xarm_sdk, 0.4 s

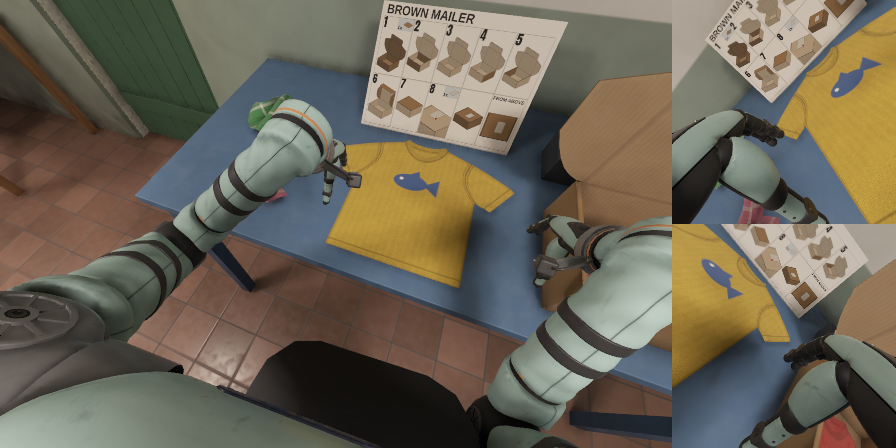R 411 -220 138, 0 0 -100, 100 0 0, 81, tips 13 -10 103, 18 89 104, 3 90 105. L 460 148 156, 0 0 -100, -100 0 0, 81, tips 13 10 103, 18 -89 104, 3 -90 105. Base. Head 17 52. Camera 124 27 566, 50 18 -85, 29 -96 -3
right.set_servo_cartesian([411.1, -219.9, 137.6, -179.8, 0.2, 90.0])
right.set_gripper_position(850)
right.move_thumb(12.6, -10.3, 103.3)
right.move_index(17.8, 89.0, 104.3)
right.move_middle(3.4, 89.6, 105.3)
left.set_servo_cartesian([460.0, 147.7, 156.3, 179.8, -0.2, -90.0])
left.set_gripper_position(850)
left.move_thumb(12.7, 10.3, 103.3)
left.move_index(17.8, -89.0, 104.3)
left.move_middle(3.4, -89.5, 105.2)
base.move(0.0, 0.0, 0.0)
head.move(17.3, 51.6)

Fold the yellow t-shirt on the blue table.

right.set_servo_cartesian([410.2, -222.1, 137.5, -179.9, 0.0, 90.0])
left.set_servo_cartesian([459.1, 145.5, 157.1, 179.9, 0.0, -90.0])
base.move(5.2, 11.4, 0.0)
head.move(17.3, 51.5)
